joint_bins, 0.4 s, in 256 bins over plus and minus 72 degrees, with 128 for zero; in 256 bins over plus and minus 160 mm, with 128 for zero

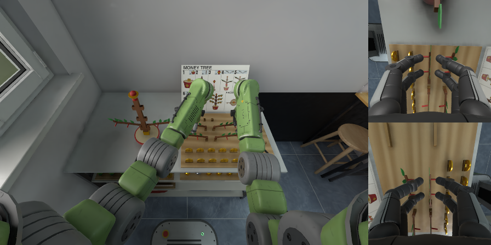R joints 6 9 62 34 122 131 -56, 579 -292 143, 0 -18 -98, -100 0 0, 24, tips 19 -20 146, 18 20 146, -18 20 146, -18 -20 146. L joints -28 30 39 33 120 136 -25, 578 -25 145, 0 18 -98, 100 0 0, 24, tips 19 20 147, 18 -20 146, -18 -20 146, -18 20 147. Torso joints 709. Base. Head 0 52. Camera 109 -1 788, 61 0 -79, 0 -100 0

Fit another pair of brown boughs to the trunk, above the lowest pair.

128 128 118 132 135 118 136 49 128 128 128 128 128 128 128 128 128 128 128 128 128 130 116 131 137 116 137 50 128 128 128 128 128 128 128 128 128 128 128 128 128 128 128 128 128 128
